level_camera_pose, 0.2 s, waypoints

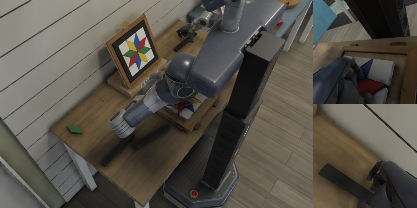R 174 1223 1406, 0 100 0, -76 0 65, 28, tips 16 17 107, 16 77 108, 6 44 74, -10 40 66, -22 39 59. L 125 1219 890, -1 100 -4, -99 -1 -13, 20, tips 17 -22 107, 17 -70 108, 6 -45 64, -10 -42 58, -22 -41 52. Base. Camera 1243, 0 80 60, 100 0 0
R544806602500600500424500565028t500500500i500500500m500500500r500500500l500500500 L531805472499600496401499487020t500500500i500500500m500500500r500500500l500500500 B500500500

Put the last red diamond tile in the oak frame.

R544806601500600500424500565028m500500499 L531805472499600496401499488005t500496498i500505498
